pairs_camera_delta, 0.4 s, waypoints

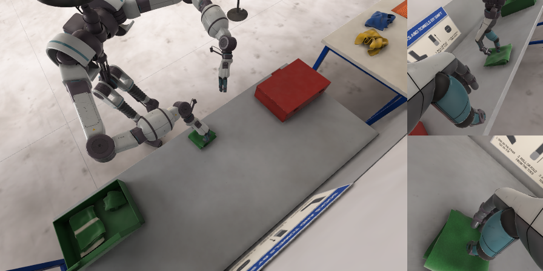R -5 -3 1240, 7 42 90, 75 58 -32, 30, tips 21 33 153, 30 83 154, 6 84 154. L 125 -325 1264, 6 57 82, 9 -82 57, 48, tips 21 -24 154, 30 -92 155, 6 -93 155. Base. Camera 1988, -7 -42 -90

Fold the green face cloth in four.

R: position x=+2 y=+5 z=+11 thumb thumb_x=+0 thumb_y=-1 thumb_z=+0 index index_x=+0 index_y=+0 index_z=+0 middle middle_x=+0 middle_y=+1 middle_z=+0 | L: position x=+0 y=+0 z=+0 grip=+1 thumb thumb_x=+0 thumb_y=+0 thumb_z=+0 index index_x=+0 index_y=-1 index_z=+0 middle middle_x=+0 middle_y=+0 middle_z=+0 | base forward=+0 left=+0 turn_left=+0.0
